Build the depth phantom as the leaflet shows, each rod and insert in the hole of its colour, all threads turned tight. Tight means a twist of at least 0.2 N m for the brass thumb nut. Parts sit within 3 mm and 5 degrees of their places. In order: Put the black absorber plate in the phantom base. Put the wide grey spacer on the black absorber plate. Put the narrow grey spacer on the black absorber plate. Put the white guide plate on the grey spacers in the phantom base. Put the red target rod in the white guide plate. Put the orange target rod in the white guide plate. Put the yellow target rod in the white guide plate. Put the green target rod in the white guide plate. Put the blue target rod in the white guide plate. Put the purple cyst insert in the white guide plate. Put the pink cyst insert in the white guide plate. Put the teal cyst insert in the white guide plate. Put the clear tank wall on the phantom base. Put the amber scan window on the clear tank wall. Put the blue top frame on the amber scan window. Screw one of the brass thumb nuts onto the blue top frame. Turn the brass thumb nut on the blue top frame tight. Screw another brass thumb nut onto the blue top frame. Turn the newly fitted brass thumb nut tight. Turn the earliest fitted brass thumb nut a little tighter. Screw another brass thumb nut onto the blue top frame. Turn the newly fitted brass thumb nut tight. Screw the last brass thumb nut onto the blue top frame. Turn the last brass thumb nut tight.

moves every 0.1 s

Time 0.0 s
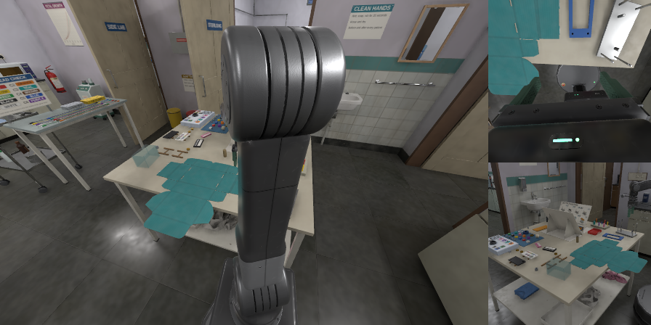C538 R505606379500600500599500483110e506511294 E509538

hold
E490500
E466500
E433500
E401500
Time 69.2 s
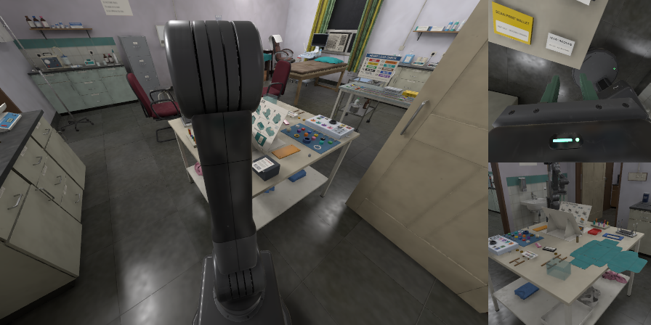C540 R489613388500600500585500447037e489511305 E496540

B513446572
B513443576
B514442578
B514443577
B513445574
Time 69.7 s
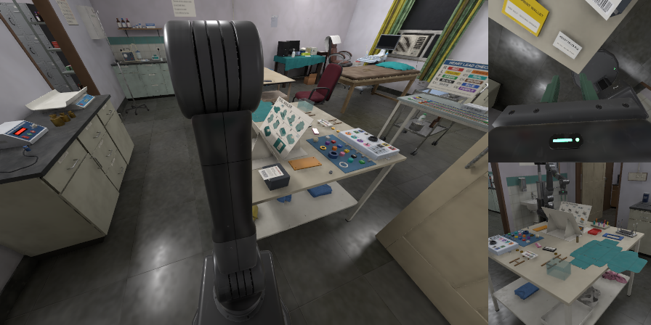C540 R489613387500600500585500447037e488511305 E496540

B511448569
B510453562
B509460553
B507469542
B504478531
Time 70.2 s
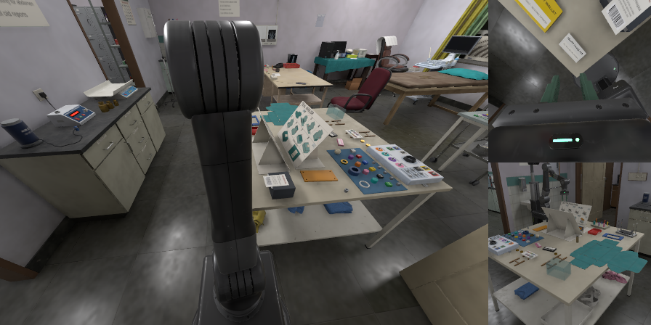C540 R489614387500600500585500447037e489511305 E496540

B502487518
hold
hold
hold
hold
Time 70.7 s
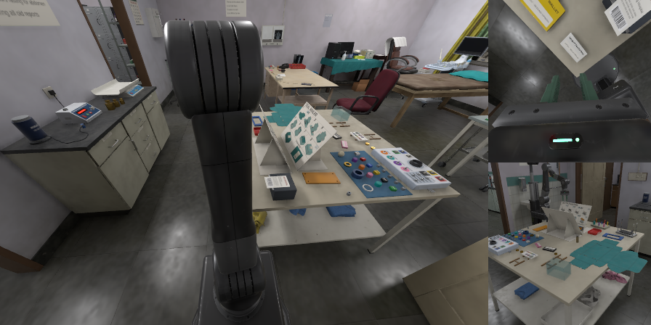C540 R489614387500600500585500447037e490511306 E496540

hold
R509501499500501500496
R520503499500502500500
R536506499500504500500
R548509499500505500500
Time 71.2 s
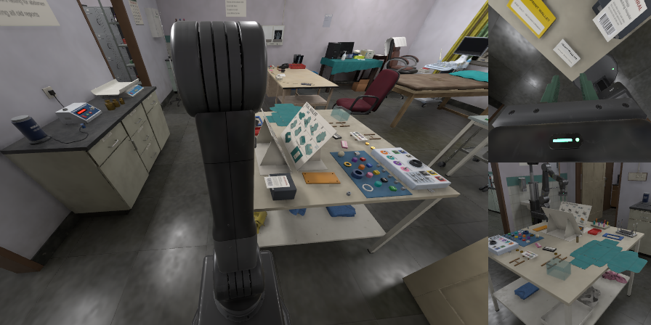C540 R500615387500600500583500444032e492512307 E496540

R554510498500506500500
R555510498500506499500
R555510498500506499500
R555510498500506499500
R555510498500507499500
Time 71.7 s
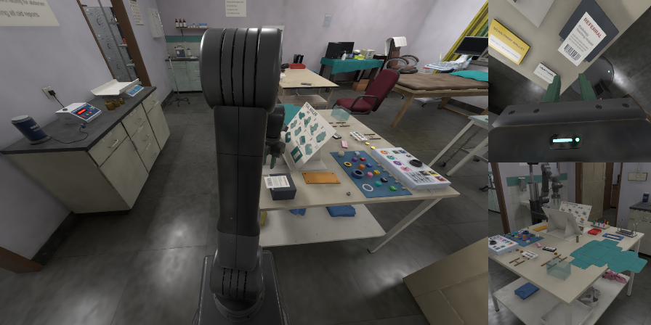C540 R529621386500600500576500435033e499513313 E496540

R555510499500507499500
R555510499500506499500
R555510498500506499500
R555510498500506499500
R555510498500506499500
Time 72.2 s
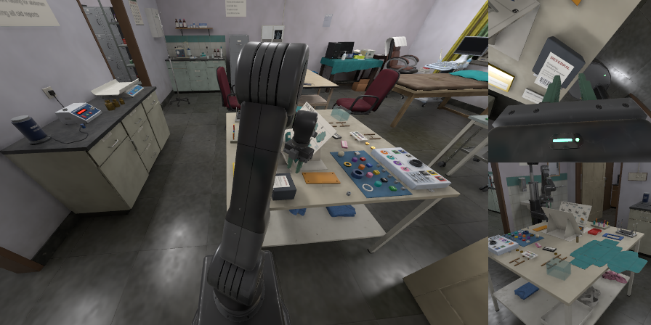C540 R558627386500600500568500426033e510517322 E496540

R555510498500506500500
R555509499501506500500
R554509499501506499500
R554509498500506499500
R554510498500506499500
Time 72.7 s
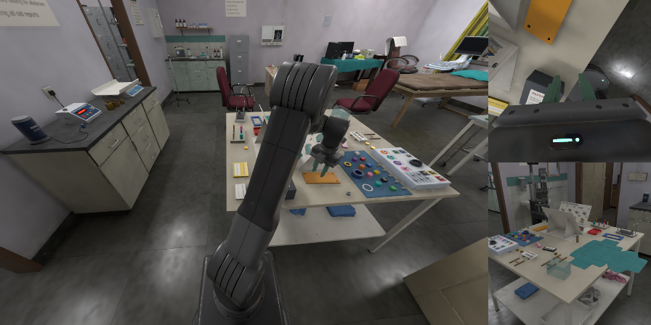C540 R588632385499600500559500419033e527525331 E496540

R554510498500506499500
R553509498500506499500
R553509498500506499500
R554509498500507499500
R553511498500507500500
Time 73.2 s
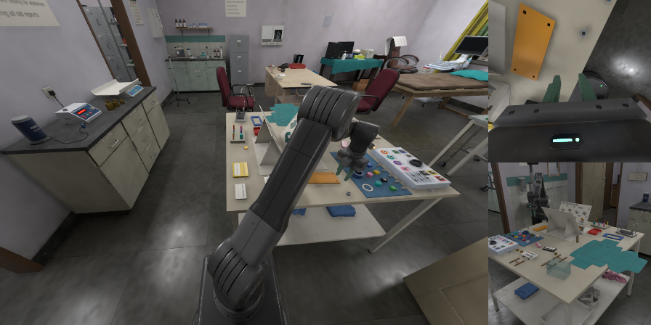C540 R617638384500600500549500413033e545537337 E496540

R551515498500506500500
R546521498501505499500
R531530499501503499500
R516536499500502499500
R505530500
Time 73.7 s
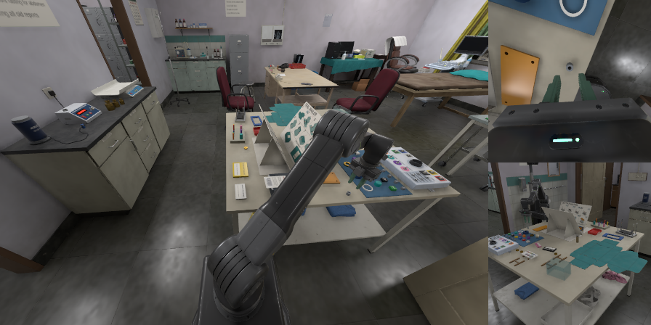C540 R634653383499600500543500410033e560554342 E496540

R500518499
R499507499
hold
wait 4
R498498499
hold
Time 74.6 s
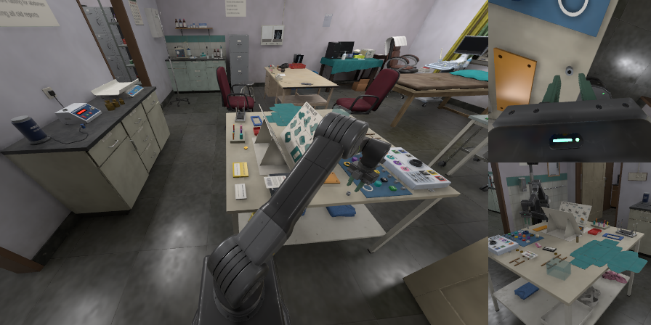C540 R634656383500600500543500410033e561556343 E496540

R498499499
hold
hold
R500506500
R500515500
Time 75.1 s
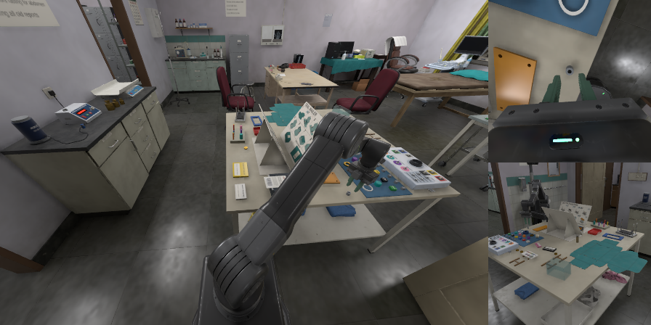C540 R634657384500600500543500410033e561556343 E496540

R500521500
R500520499
R500516499
R499512499
R499506499
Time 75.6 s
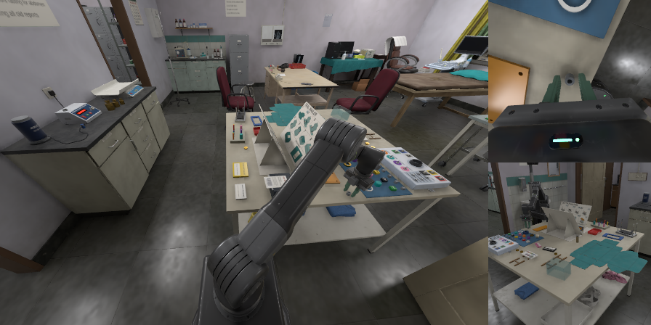C540 R634666384500600500543500410033e564561345 E496540

hold
hold
R499498499501500500468
hold
R499499499500500500500
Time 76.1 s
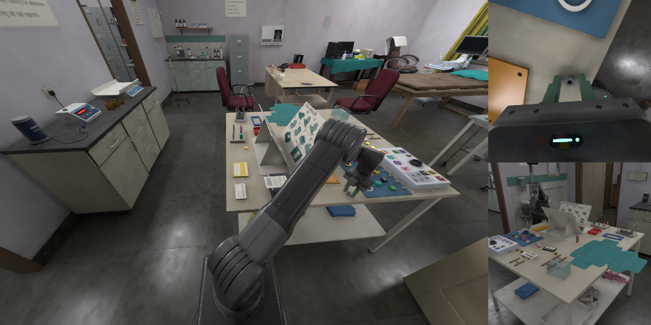C540 R634667384500600500543500410033e564561345 E496540

hold
hold
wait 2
R500497499
R500495499
R499488499
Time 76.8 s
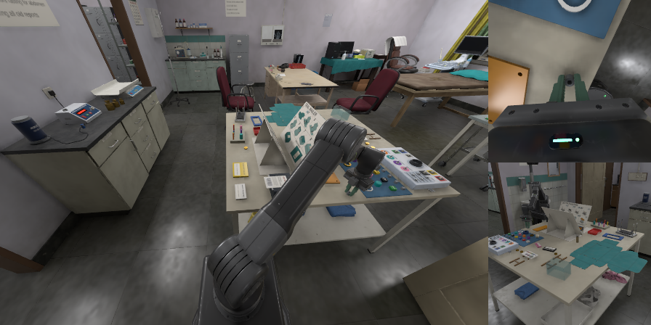C540 R634666384500600500543500410017e564561345 E496540

R498480499500499500500
R492466500500496500500
R482456500500492500500
R467459500500485500500
R454470500500479500500
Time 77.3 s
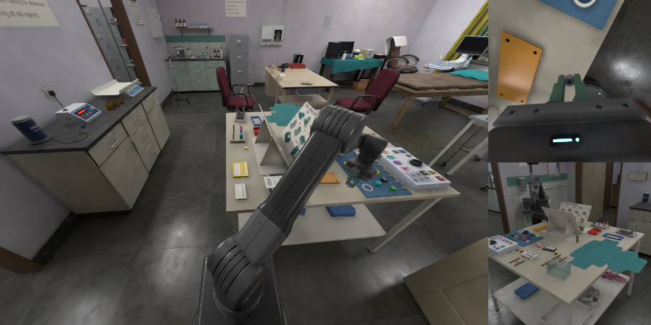C540 R627650384500600500554500416017e555548341 E496540

R447479500500476500500
R445483500500474500500
R444486500500473500500
R444486500500474501500
R444485501499474501500
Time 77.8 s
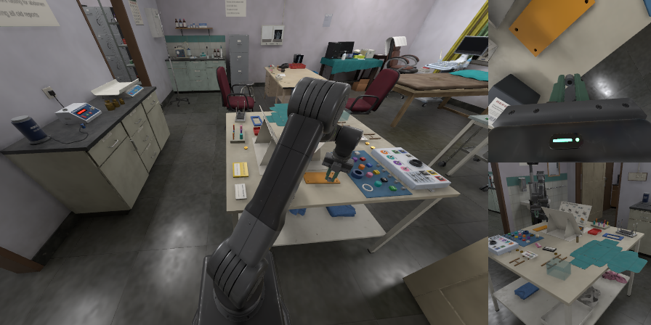C540 R601642385501600501584500446017e536532336 E496540

R444485501499474500500
R444486501500474500500
R444486500500474501500
R444485500500473501500
R443485500500473500500
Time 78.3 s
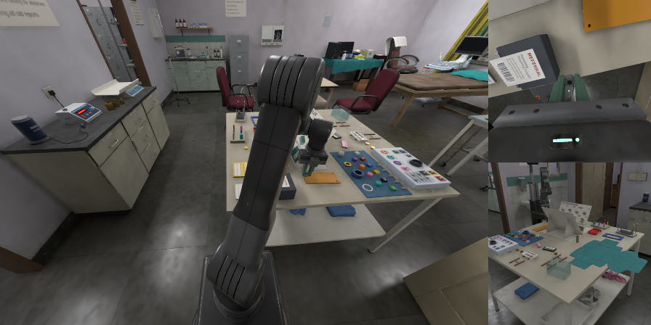C540 R569633386500600500600500497017e518521329 E496540

R443486500500474500500
R444486501500474501500
R445486501500474501500
R444485501500474500500
R444485500500474500500
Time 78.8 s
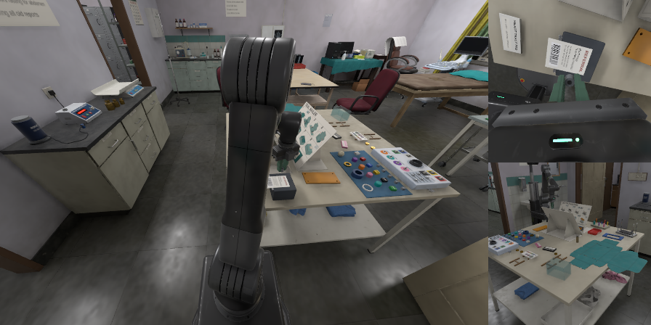C540 R539626387501600500590499544017e503515319 E496540

R444486500500474501500
R444486501500474501500
R444486501500473501500
R444486501500473501500
R445486501500474501500
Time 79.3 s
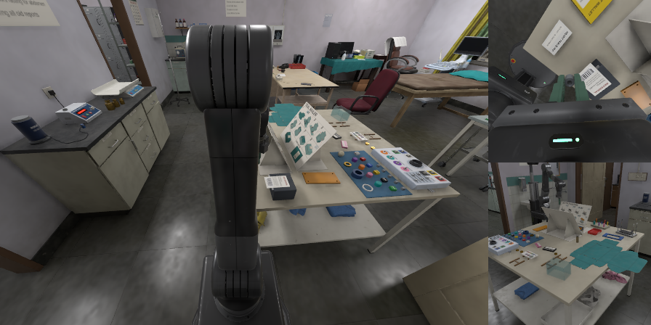C540 R509619387500600500558500582017e494512309 E496540

R449487501500476500500
R455488501500479500500
R467491501500485501500
R480494501500491501500
R491497501500495501500
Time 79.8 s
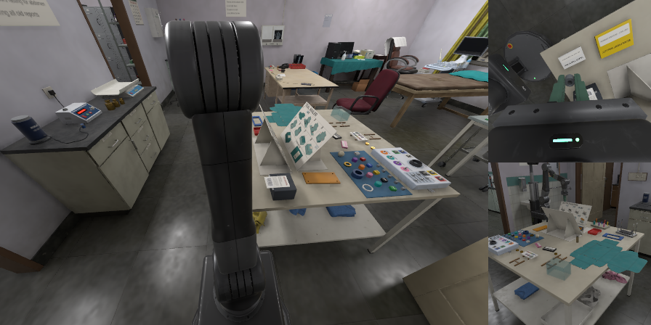C540 R489613388500600500528500596017e490512306 E496540

R497499500
hold
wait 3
R501500499
hold
R501500500
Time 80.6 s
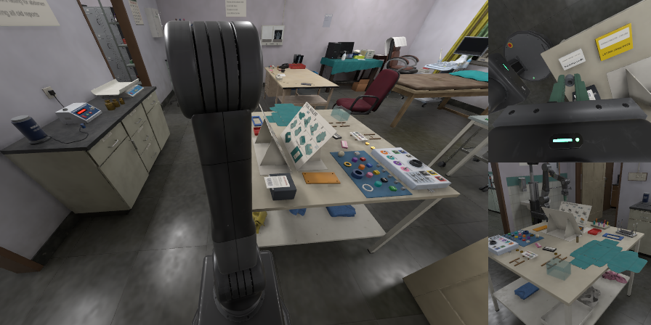C540 R488613388500600500526500597017e490512306 E496540

hold
hold
hold
B500503497
B500508491
B501515483
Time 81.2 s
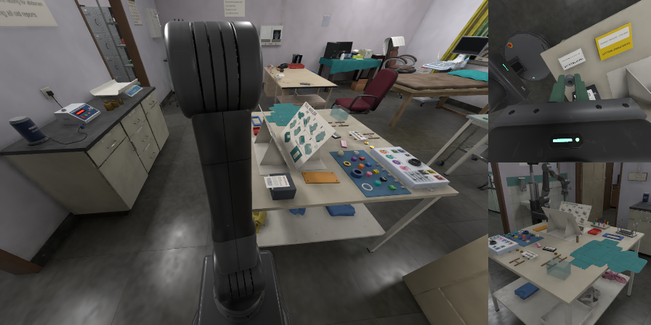C540 R488614388500600500526500597017e490512306 E496540

R499500499 B502521476
B502527469
B503532462
B503538456
B504543450
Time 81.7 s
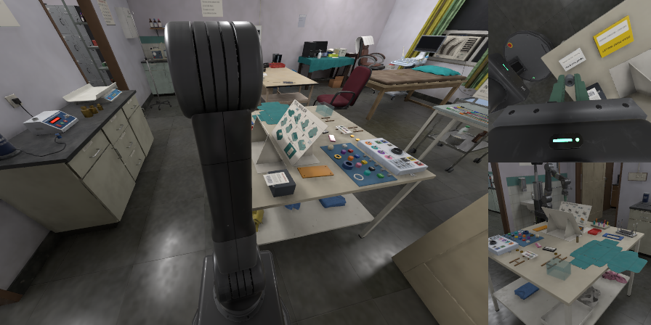C540 R488614388500600500526500597017e490512306 E496540

B505548445
B506552439
B506557434
B506560430
B507564426
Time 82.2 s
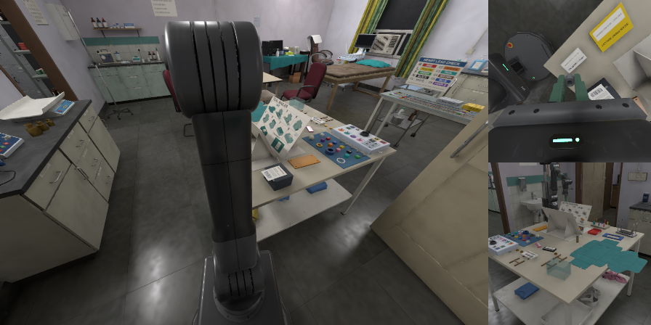C540 R489614388500600500526500597017e490512307 E496540

B508567423
B509569420
B509570417
B509572415
B509574414
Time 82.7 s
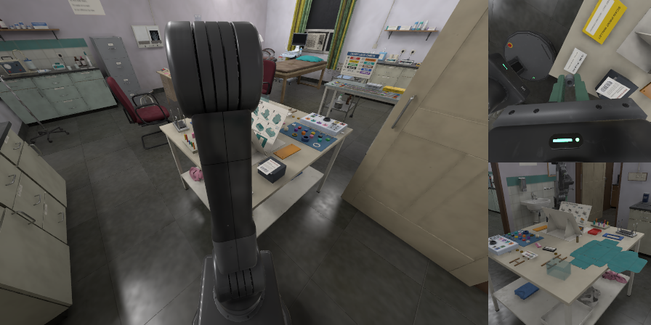C540 R489614388500600500526500597017e490512307 E496540

B510574414
B510574414
B510573415
B509572416
B509570418
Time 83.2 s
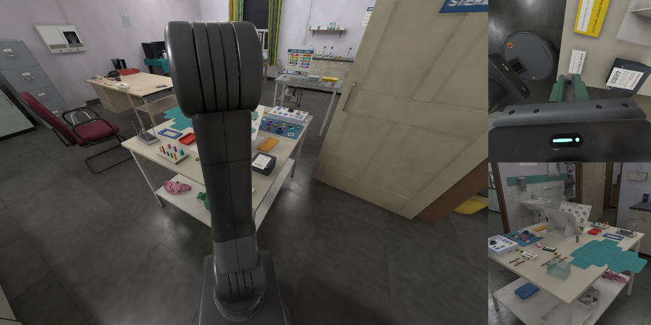C540 R489614388500600500526500597017e490512307 E496540

B508568420
B508566423
B507563427
B507559431
B506555436
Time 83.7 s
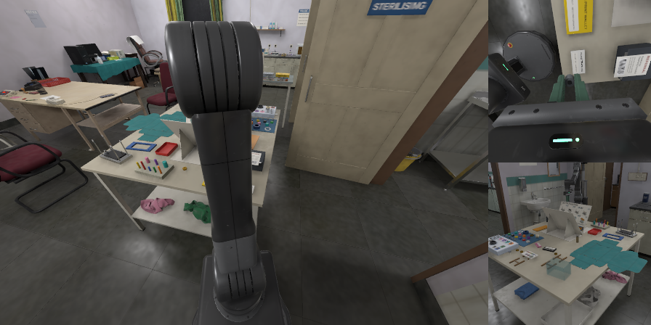C540 R489614388500600500526500597017e490512307 E496540

B505551441
B504546446
B504542451
B504537457
B503531464
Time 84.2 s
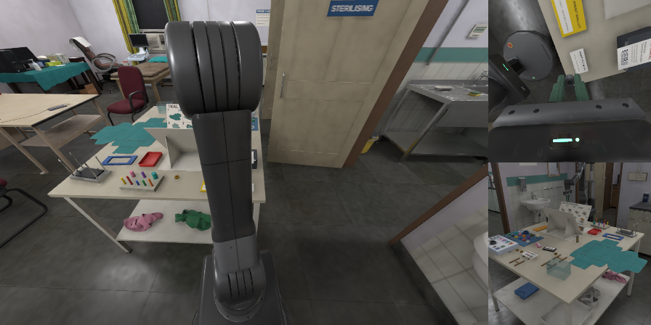C540 R489614388500600500526500597017e489512307 E496540

B502525471
B501519478
B500513485
B500507492
B500503498
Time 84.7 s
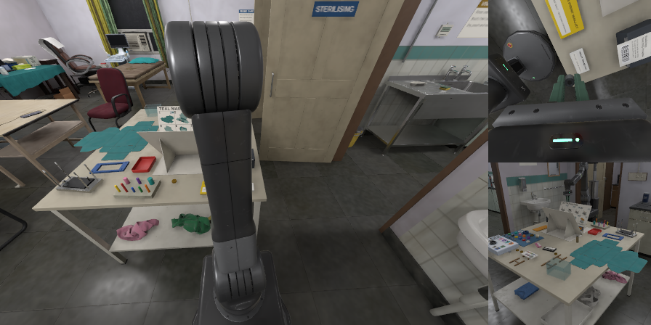C540 R489614388500600500526500597017e490512306 E496540

B501505500
B501511500
B502518500
B502524500
B503530500
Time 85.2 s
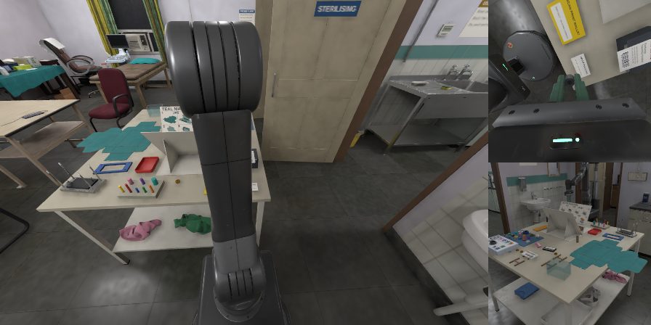C540 R488614388500600500526500597017e490512306 E496540

B503536500
B504541500
B504546500
B505551500
B505556500
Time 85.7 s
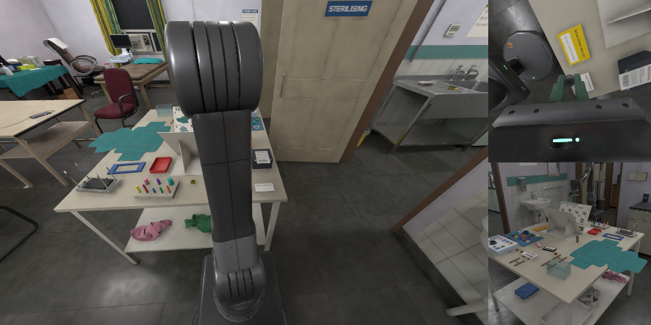C540 R488614388500600500526500597017e490512306 E496540

B505559501
B506563501
B506566500
B507569500
B507571500
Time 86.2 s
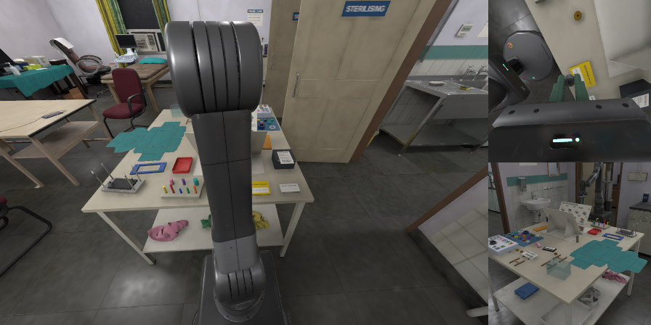C540 R489614388500600500526500597017e486512306 E496540

B507573500
B506574500
B507574500
B507574500
B507574500
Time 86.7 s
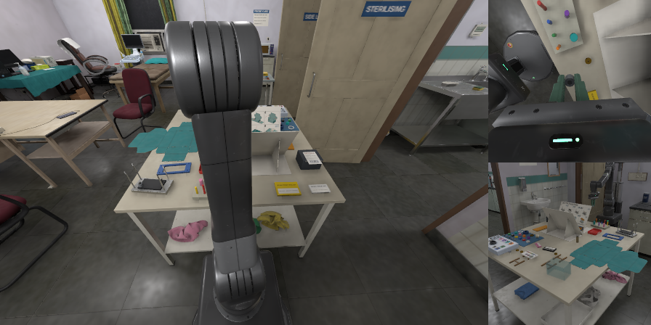C540 R489614388500600500526500597017e490512306 E496540

B507573500
B507572500
B506570500
B506567500
B506564501
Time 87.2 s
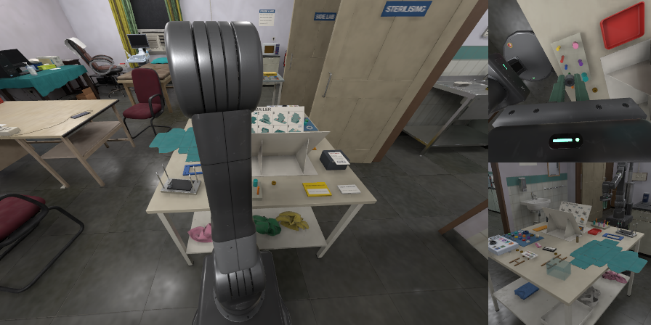C540 R489614388500600500526500597017e490512306 E496540

B506560501
B505556500
B505552500
B504548500
B504543500
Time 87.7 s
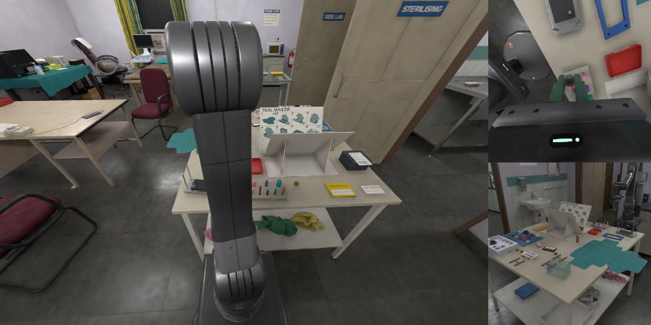C540 R489614388500600500526500597017e490512306 E496540

B503538500
B503532500
B502526500
B502520500
B501514500
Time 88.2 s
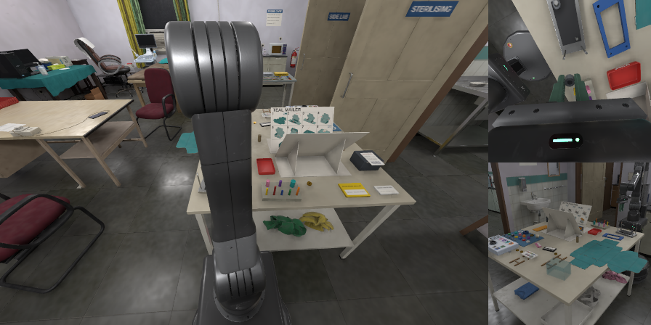C540 R489614388500600500526500597017e491512306 E496540

B501508500
hold
hold
hold
hold
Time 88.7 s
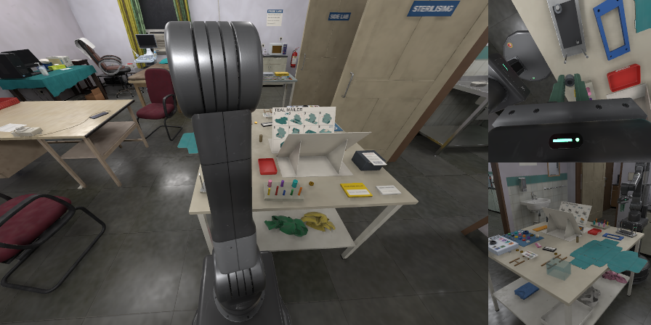C540 R489614388500600500526500597017e490512306 E496540

hold
R496506504500498500500
R490515510500495500500
R483527518500492500500
R480536523500490500500
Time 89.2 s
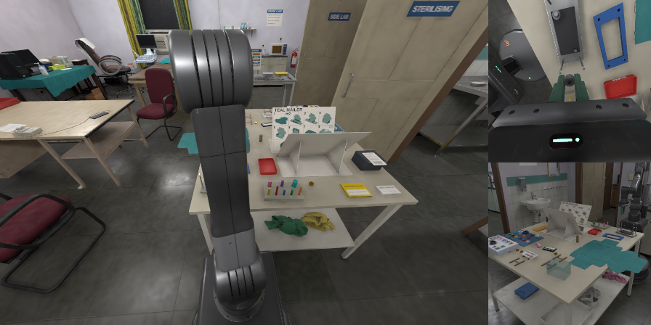C540 R484622394500600500518500598017e488513314 E496540

R483545519500491500500
R489550512501494500500
R495549505
R499544500
R501532499
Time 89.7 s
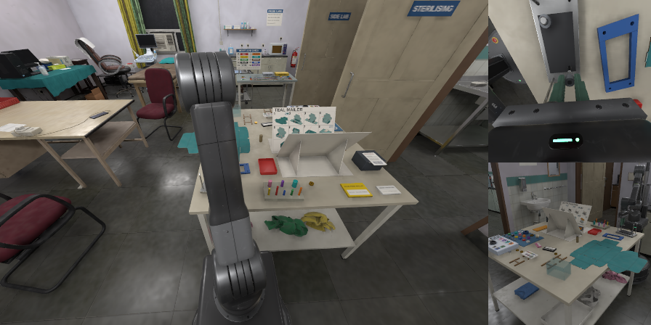C540 R479647398500600500510500599017e481521332 E496540

R501519499
R500508499
hold
hold
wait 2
R501503499
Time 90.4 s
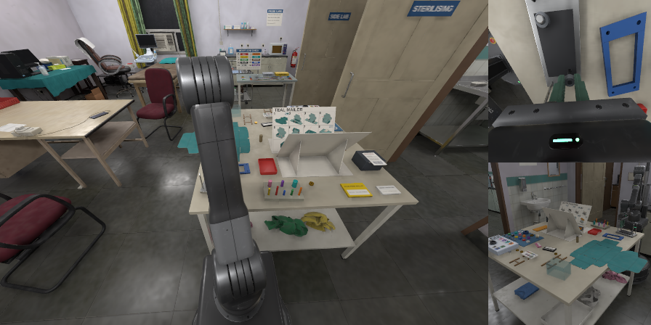C540 R479650399500600500510500599017e480523336 E496540

R501506499
R501508499
R500509498
R500513498
R500516499
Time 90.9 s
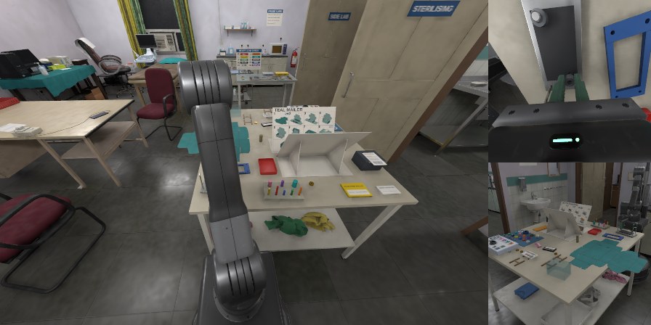C540 R480656398500600500510500599017e479525339 E496540

R500514499
R501510499
R501505499
hold
hold
R500500499499500500540
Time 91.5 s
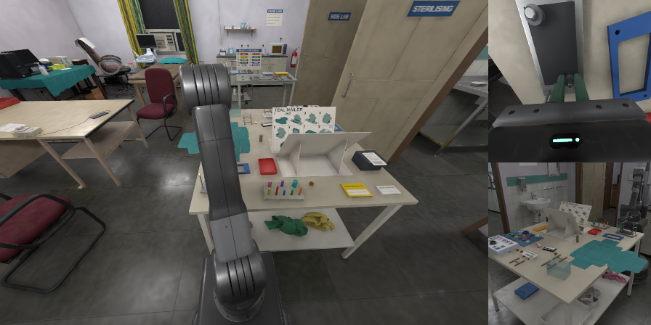C540 R480660398500600500510500599017e478527343 E496540

R500500499499500500540
R500500500500500500540
R500500500501500500540
R500499499500500500540
R500499498500500500528
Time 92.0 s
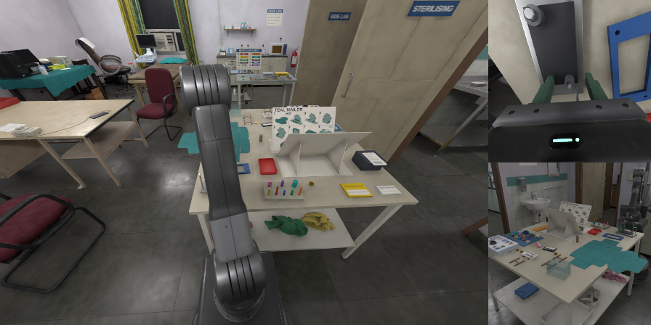C540 R480660398500600500510500599057e478527343 E496540

hold
hold
hold
hold
R501495500
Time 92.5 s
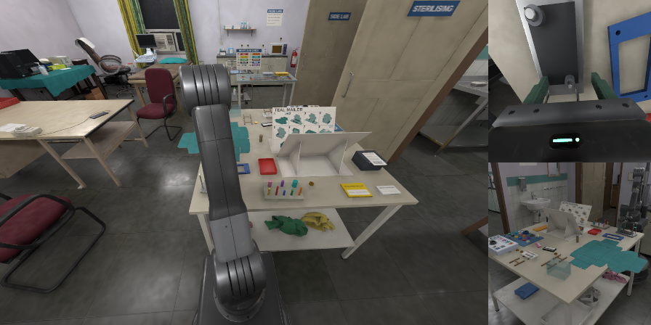C540 R480660398500600500510500599079e478527343 E496540

R501486500
R501473498500501500500
R502460496500503500500
R504452494500508500500
R507449491500514500500
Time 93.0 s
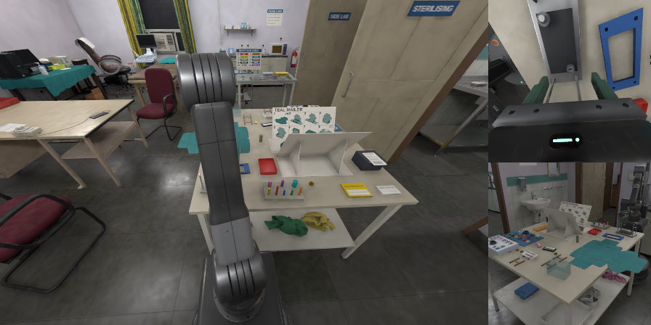C540 R480644397500600500516500599079e482521331 E496540

R510450487500519500500
R513451483500523500500
R514454482500525500500
R512459484500524500500
R509468487499519500500
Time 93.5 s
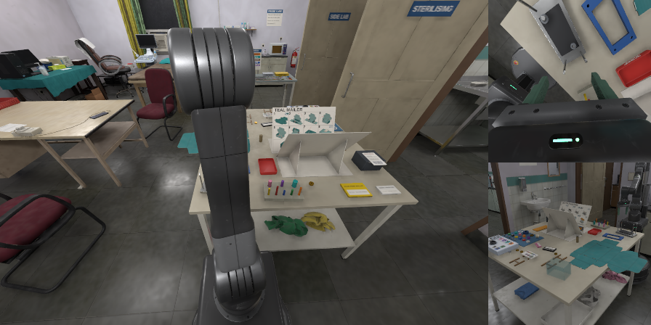C540 R486619390500600501554499584079e489512310 E496540

R507479491499512500500
R504489495499506500500
R501496498500503500500
R500499500
hold
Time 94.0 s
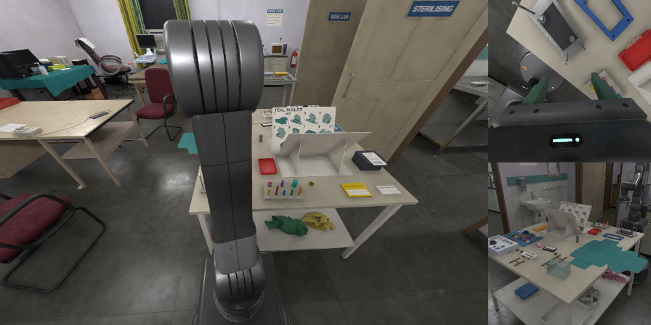C540 R488613387500600500564500577079e490511305 E496540

hold
B500501498
B499506494
B497512487
B496519480
